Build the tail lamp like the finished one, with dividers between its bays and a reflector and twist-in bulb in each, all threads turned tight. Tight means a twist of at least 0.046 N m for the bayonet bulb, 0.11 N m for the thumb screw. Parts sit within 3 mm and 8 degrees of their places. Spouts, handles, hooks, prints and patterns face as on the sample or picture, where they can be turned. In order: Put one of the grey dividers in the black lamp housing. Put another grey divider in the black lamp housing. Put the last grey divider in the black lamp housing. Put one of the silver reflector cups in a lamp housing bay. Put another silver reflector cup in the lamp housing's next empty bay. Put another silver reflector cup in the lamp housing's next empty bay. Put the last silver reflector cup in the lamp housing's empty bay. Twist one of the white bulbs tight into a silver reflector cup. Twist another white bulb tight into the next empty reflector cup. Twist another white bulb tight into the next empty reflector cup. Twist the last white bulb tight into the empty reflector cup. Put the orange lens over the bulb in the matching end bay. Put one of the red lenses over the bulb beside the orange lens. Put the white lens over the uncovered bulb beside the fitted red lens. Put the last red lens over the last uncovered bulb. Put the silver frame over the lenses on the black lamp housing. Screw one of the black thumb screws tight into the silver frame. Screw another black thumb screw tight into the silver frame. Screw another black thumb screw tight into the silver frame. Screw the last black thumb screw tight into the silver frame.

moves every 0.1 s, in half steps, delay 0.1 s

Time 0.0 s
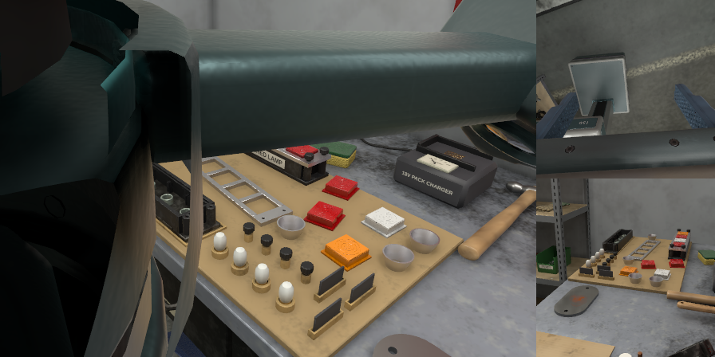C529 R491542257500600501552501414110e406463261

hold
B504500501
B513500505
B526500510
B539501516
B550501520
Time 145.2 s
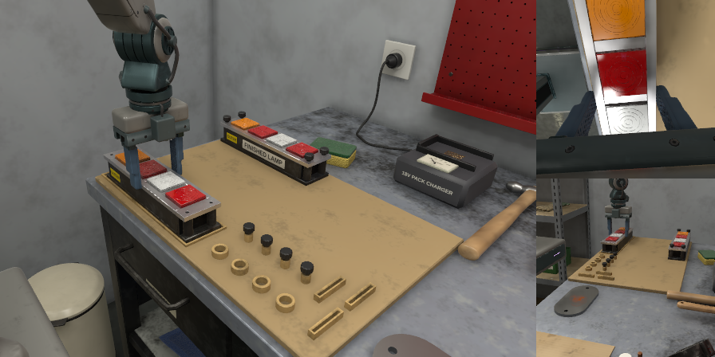C529 R457590413500600500574500568067e443473350

hold
hold
R501490498
R502474497
R512452491500492500500
R529432482500482500500
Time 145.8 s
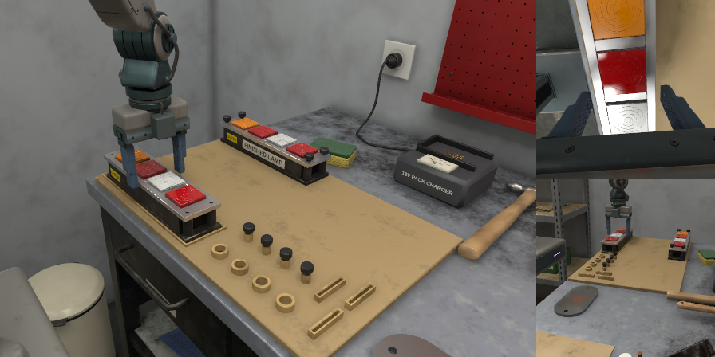C529 R457589413500600500574500568078e443472348

R548434471500472500460
R560454461500466500460
R566478457500462500467
R567492456500460500500
R567498456500460500500
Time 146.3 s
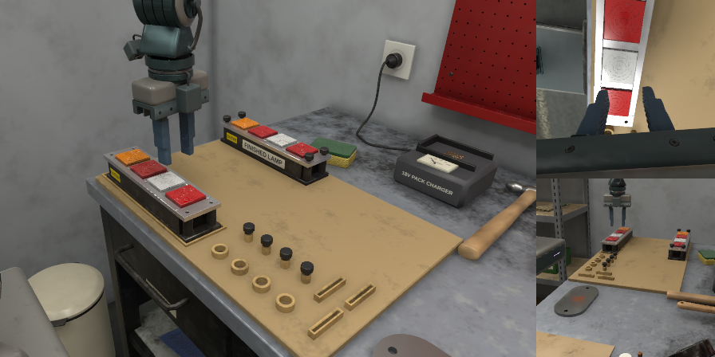C529 R469576405500600500555500584028e447467337

R567500456498460499500
R568502457498460499500
R568504457500460500500
R568518457500460500500
R566538457498460499500
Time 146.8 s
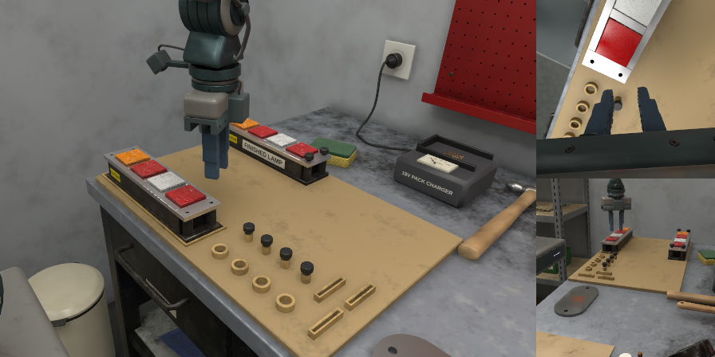C529 R488576393500600501519499598027e453466331

R552558465498468499500e528514526
R531568479500480500500
R513558490500490500500
R505534496
R503514500
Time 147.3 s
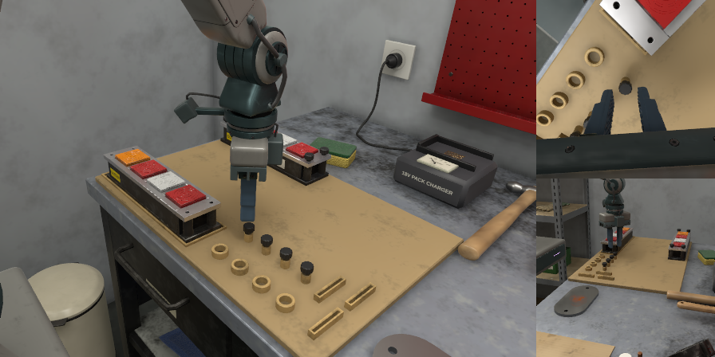C529 R497589387500600500499500600027e459469337

hold
hold
hold
hold
R500508500
R500516500
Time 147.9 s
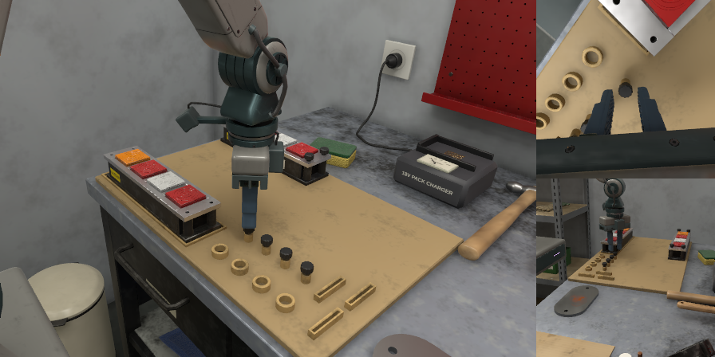C529 R498591387500600500499500600027e460470338

R500522500
R500520500
hold
hold
hold
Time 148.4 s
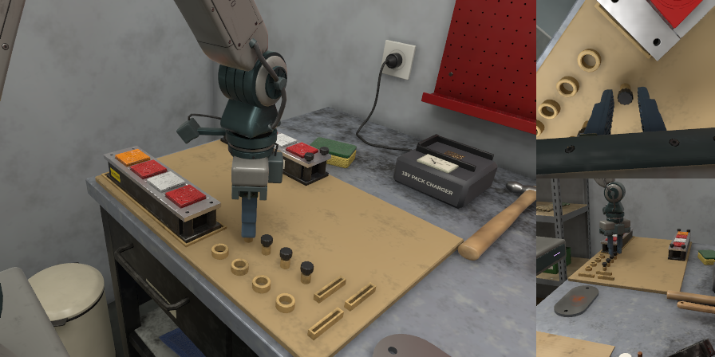C529 R498595387500600500499500600027e461471341

R501500498500500500483
hold
hold
hold
R500492500500500500493
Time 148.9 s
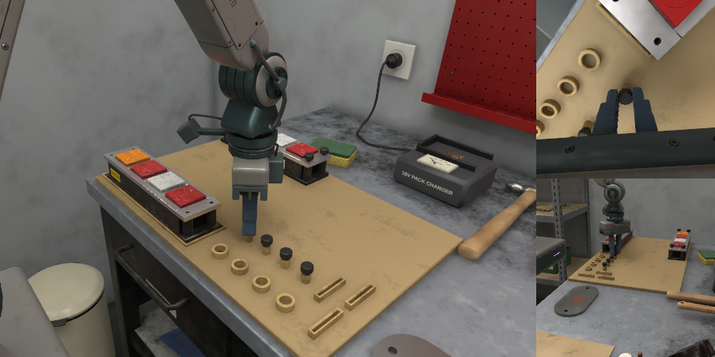C529 R498595387500600500499500600016e461471341

R500474500
R496454502500494500500
R489438504500482500500
R481442508500472500500
R476458512500464500500
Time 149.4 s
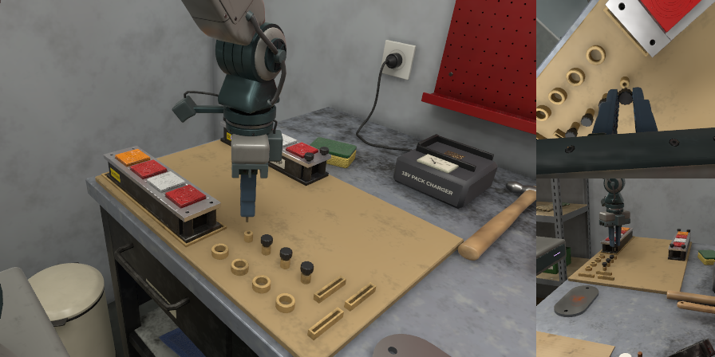C529 R496585387500600500491500600016e458469336

R475478513500460500500
R476490512500460500500
R474494511500460500500
R473498512500460500500
R475500513500460500500
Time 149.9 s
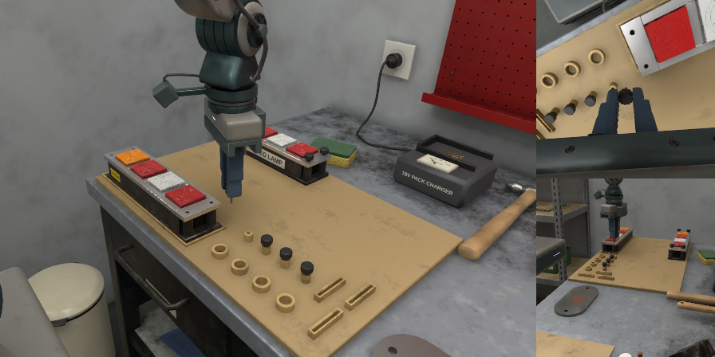C529 R490581390500600500457500590016e455467332

R475500513499460502500
R474500511499460502500
R474500511500460500500
R478502509500468500500
R488504506502480501500
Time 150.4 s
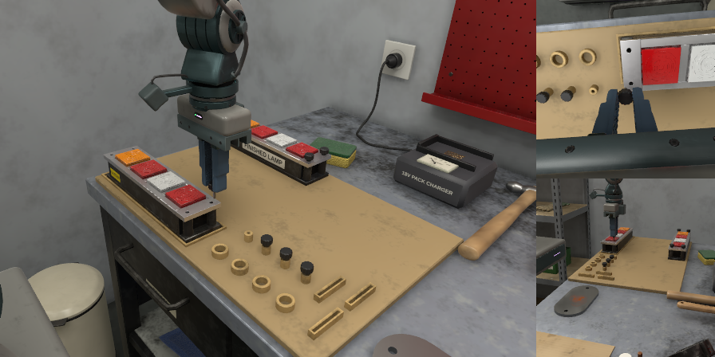C529 R483581393500600500429500570016e455466332

hold
R500502500500498500500
hold
hold
hold
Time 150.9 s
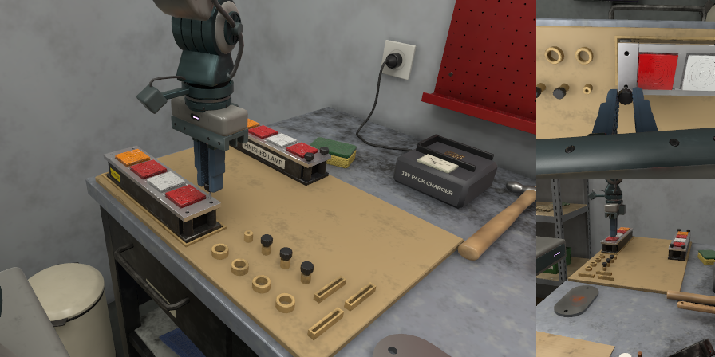C529 R482582394500600500424500566016e455467332

R502506501
R500512503
R499516502
R498516499
R498518499
R500520500500508500500
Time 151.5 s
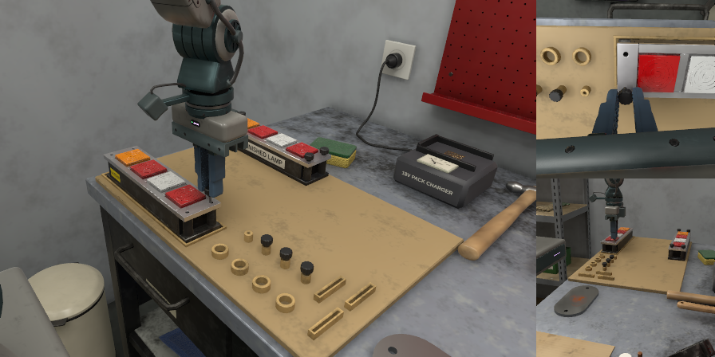C529 R482584394500600500425500566016e456467334

R500514500500546500500e492504514
R498510499500588500500e485502513
R497504500500612500500e481500511
R498504499500616500500
R498504499500618500500
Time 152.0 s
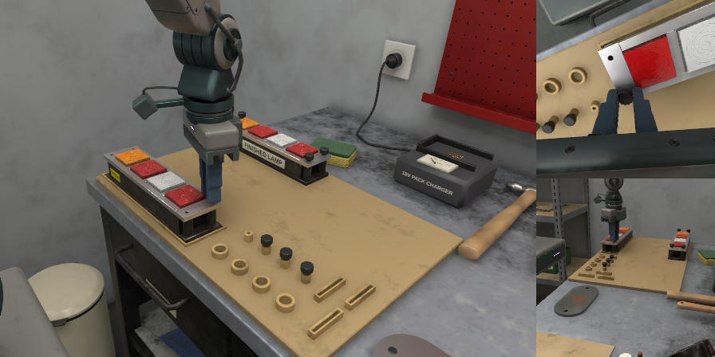C529 R482586394500600500476500597016e453468337

R498504499500618500500
R498504499502618501500
R498504499502618501500
R498504499500618500500
R498504499500618500500
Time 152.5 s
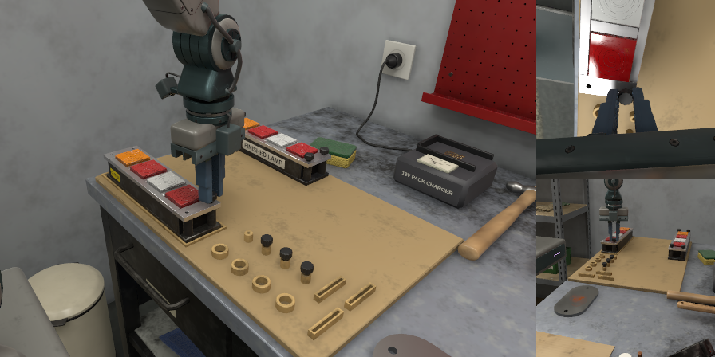C529 R482586394500600500563500578016e450468338

R498504499500618500500e477502513
R498502499500618500500
R498502499500618500500
R498502499503618500500
R498502499501618498500
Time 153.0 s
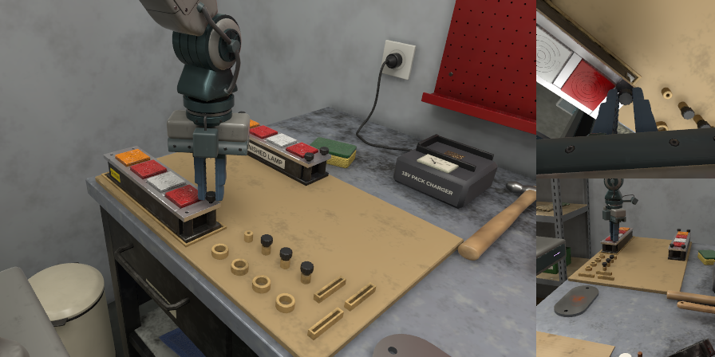C529 R482586394500600500599500487016e445469341

R498502499500618500500
R498502499500618500500e473506515
R498502499500618500500
R498502499502618501500
R498502499503618500500
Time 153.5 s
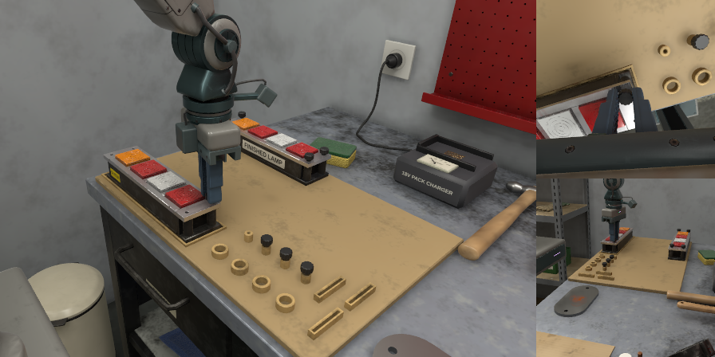C529 R482587394500600500540500408016e440470344

R498500499501618498500e467508517
R498500499500618500500
R498500499502618501500
R498500499503618500500
R500500497501618498500e456518524
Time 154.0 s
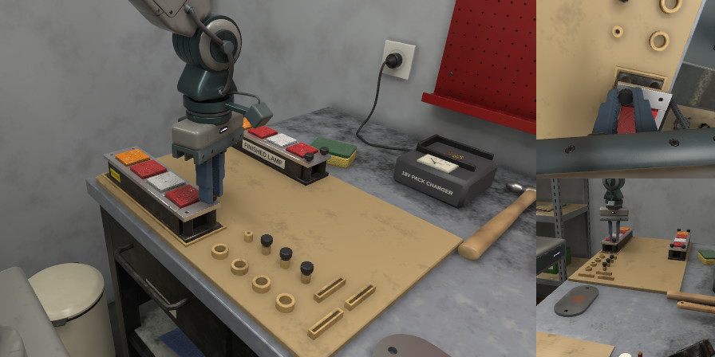C529 R482587394500600500442500419016e433472348

R500500497501616498500
R500500497501616498500
R500498497501610498500
R500498497500572500500
hold
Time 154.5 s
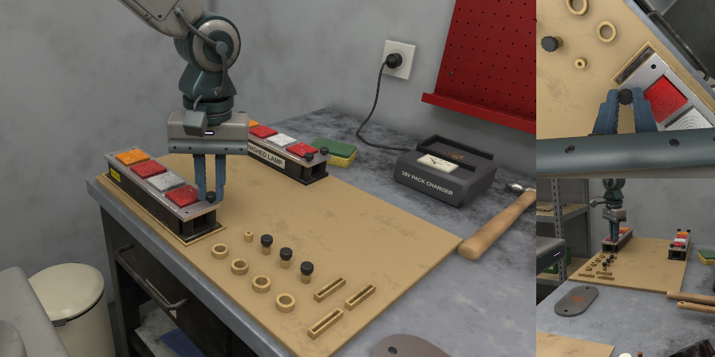C529 R482587394500600500400500507016e422477355

R500498497500504500500
hold
R500498497500500500515
hold
hold
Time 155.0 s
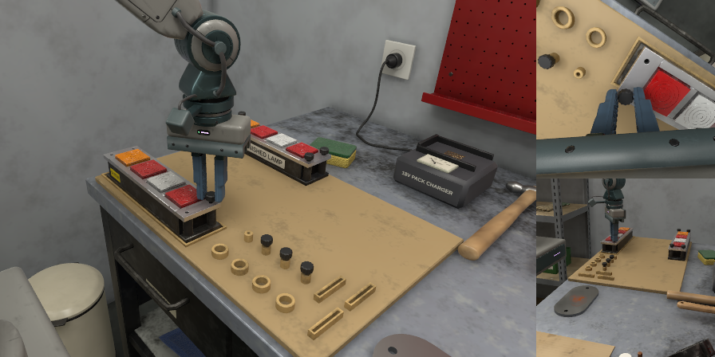C529 R482587394500600500402500520030e421478356

hold
R500500500500492500500
R500500500500454500500
R500500500500412500500
R502500501500388500500
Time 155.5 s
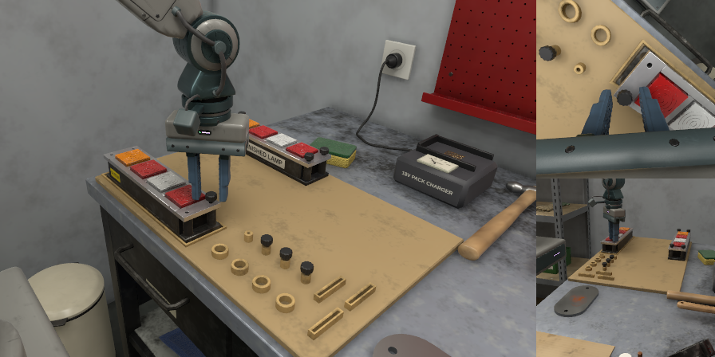C529 R482587394500600500400500499031e422477355

R500500500497384500500e537482478
R500498500497384500500
R500498500499384502500
R502498501500384500500
R500500500500384500500
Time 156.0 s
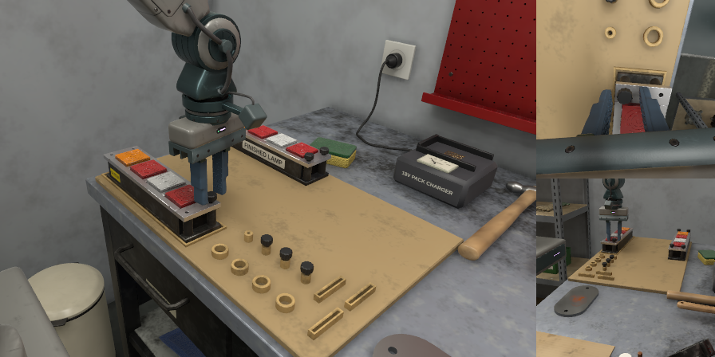C529 R482586394500600500449500414031e432472348

R499500502499382502500e527492485
R500500500499384502500
R500500500499384502500
R498500499500384500500
R500500500500384500500
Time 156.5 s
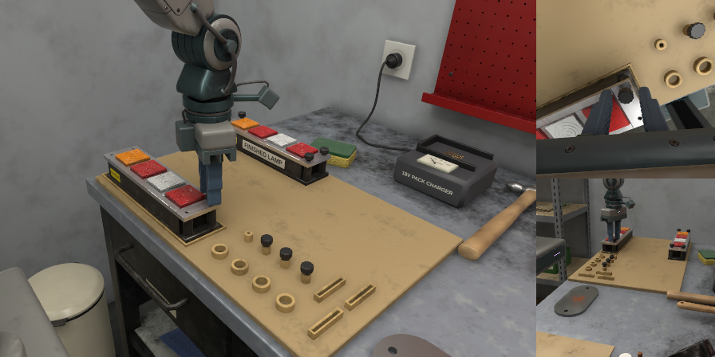C529 R482586394500600500547500412031e440470344

R500500500498384499500
R500500500498384499500
R500500500499384502500e515498494
R501500498499384502500
R500500500500382500500
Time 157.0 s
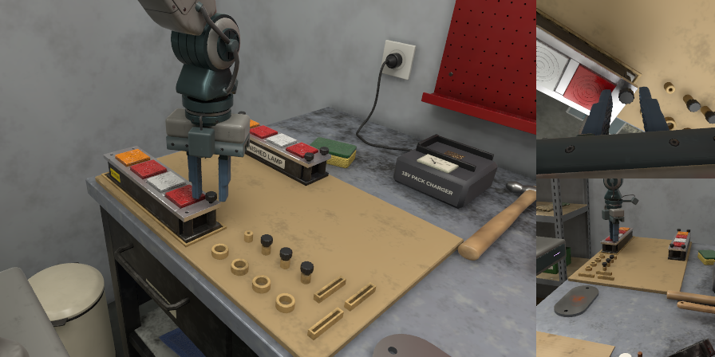C529 R482586394500600500600500505031e446468340

R500500500500382500500
R500500500500384500500
R500502500498384499500
R500502500498384499500
R500500500500384500500
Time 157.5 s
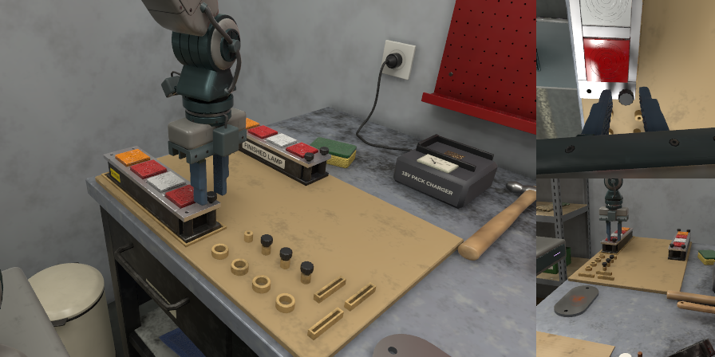C529 R482587394500600500547500588031e451468338

R502500501499384502500e511500496
R500500500500384500500
R499502502500384500500
R500500500500384500500
R501500498500390500500
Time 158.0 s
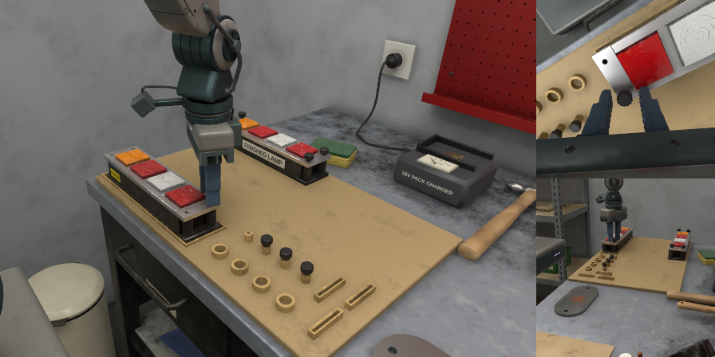C529 R482587394500600500458500591031e454468337

R500500500500428500500
hold
R500500500500496500500
R500500500500500500480
hold
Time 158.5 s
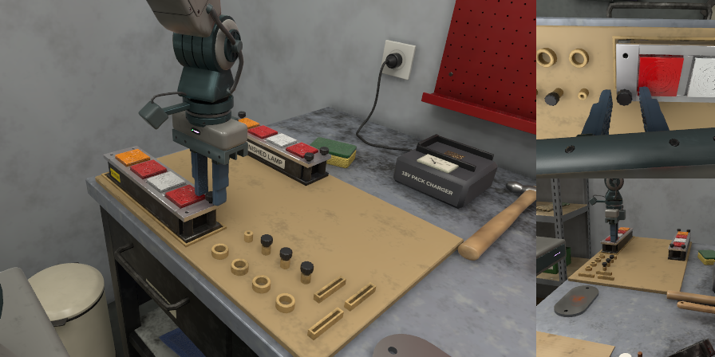C529 R482587394500600500425500566028e456468336

hold
hold
R500500500500508500500
R500500500500546500490
R500500500500588500500
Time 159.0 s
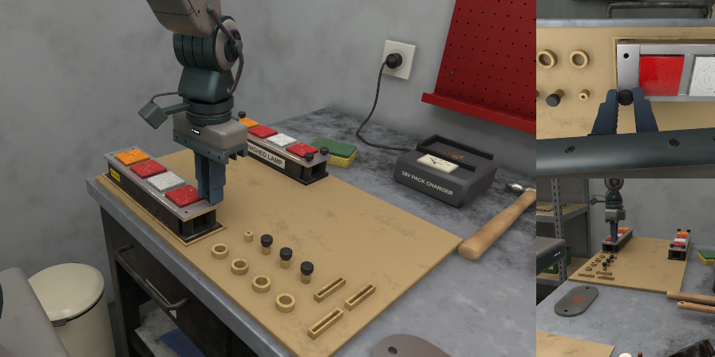C529 R482587394500600500428500569016e456468336

R500500500500612500500
R500500500500616500500
R500500500500616500500e479500511
R500500500500616500500
R500500500501616498500
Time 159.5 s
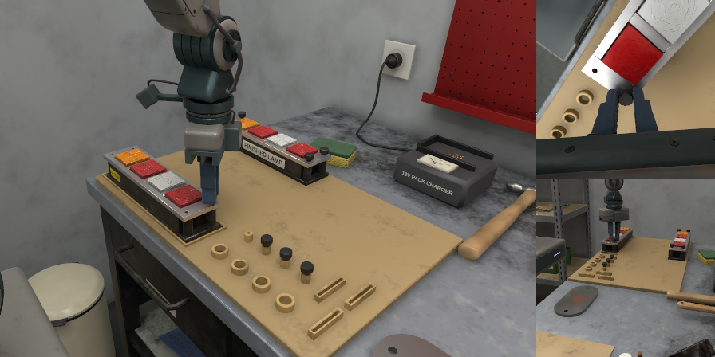C529 R482587394500600500516500599016e453468338

R500500500501618498500
R501500498501618498500
R501500498503616500500
R501500498503616500500
R501500498501616498500
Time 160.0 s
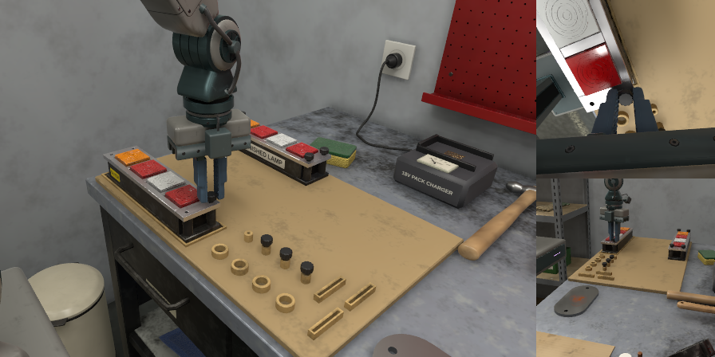C529 R482587394500600500593500537016e448468340

R501500498500616500500e475502513
R501500498500618500500
R501500498500618500500
R501498498501616498500
R501498498501616498500
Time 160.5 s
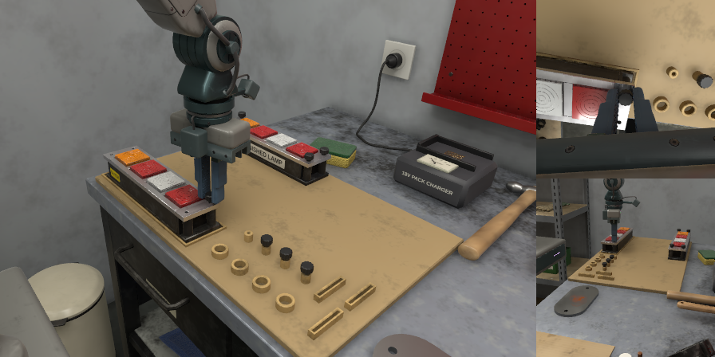C529 R482587394500600500579500439016e443469343

R501498498501616498500
R501498498500616500500
R501498498501616498500e469508517
R501498498501616498500
R501498498501618498500
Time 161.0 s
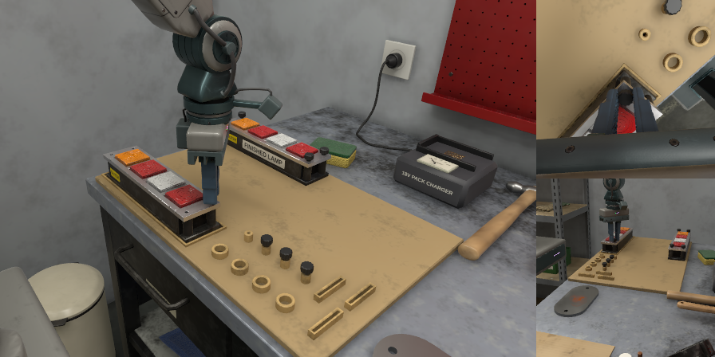C529 R482587394500600500489500401016e437470346

R501498498501618498500
R500498500501616498500
R500498500501616498500e456518524
R500498500501616498500
R500498500501616498500
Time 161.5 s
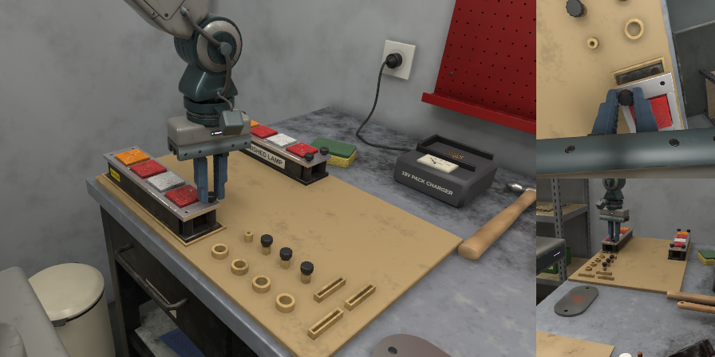C529 R482587394499600500409499459016e429474351

R500498500501608498500
R500498500501570498500
R501498498501528498500
hold
hold
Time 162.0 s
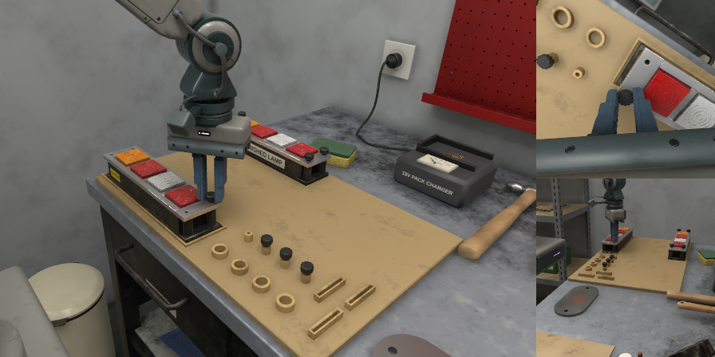C529 R482587394499600500402499519016e421478356

R501498498500500497514
hold
hold
hold
R500500500500476500500
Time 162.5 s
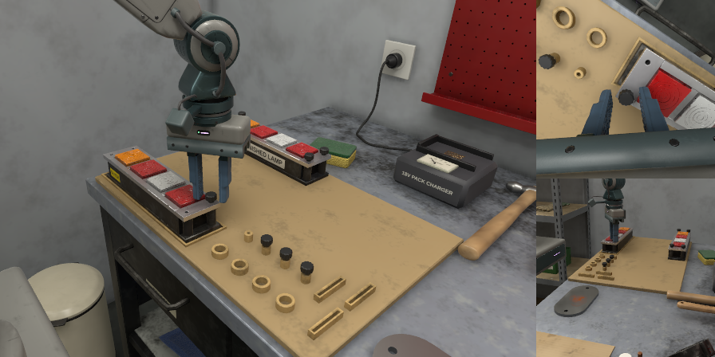C529 R482587394500600500402500519030e420478356

R500500500499432502500
R500498500499398502500
R502498501499384502500e541478473
R500498500500384500500
R500500500500384500500
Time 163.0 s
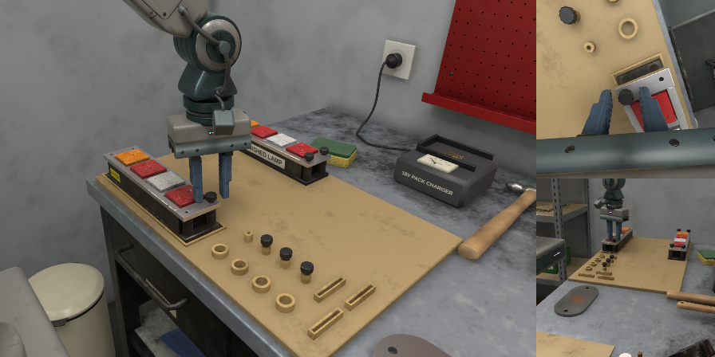C529 R482587394500600500413500450030e427474352

R500500500499384502500
R500500500499382502500
R499498502500384500500
R500498500500384500500e524492485
R498500499497384500500
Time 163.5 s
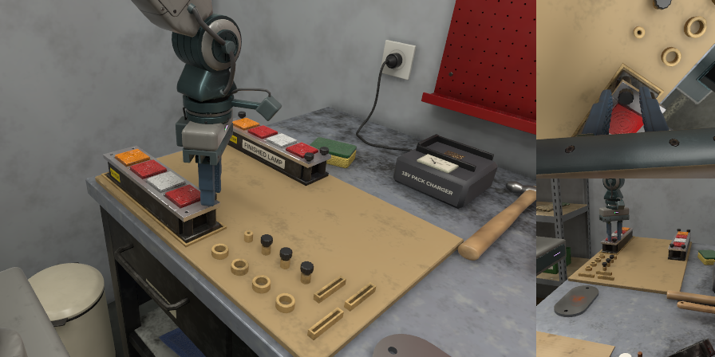C529 R482586394500600501498501400030e437470346

R500500500497384500500
R500500500500384500500
R501500498500384500500
R500500500499384502500
R500500500497384500500
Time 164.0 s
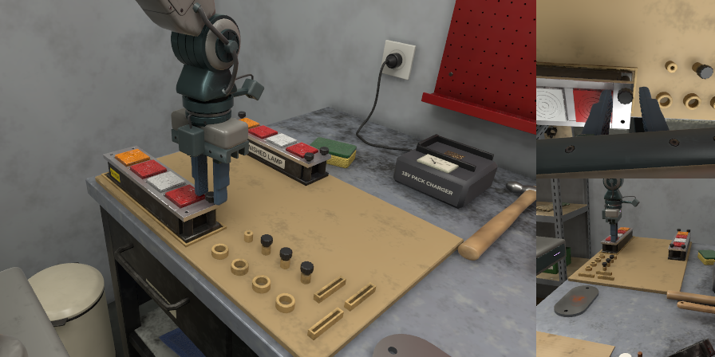C529 R482587394500600500584500446030e443469342

R500500500500384500500e514498491
R498500499500384500500
R500500500500382500500
R502500501500382500500
R500500500499384502500
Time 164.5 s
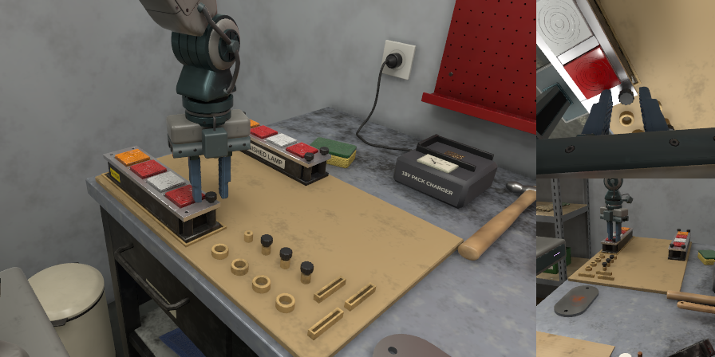C529 R482587394500600500589500545030e448468340

R498500499498384499500
R500500500498384499500
R500500500500384500500e511500496
R500500500499384502500
R500502500500384500500
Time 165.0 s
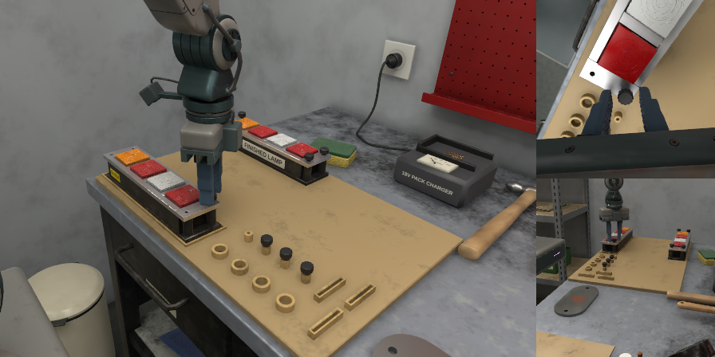C529 R482587394500600500508500600030e452468338

R500500500500384500500
R500500500500384500500
R500500500500408500500
R500500500500450500500
hold
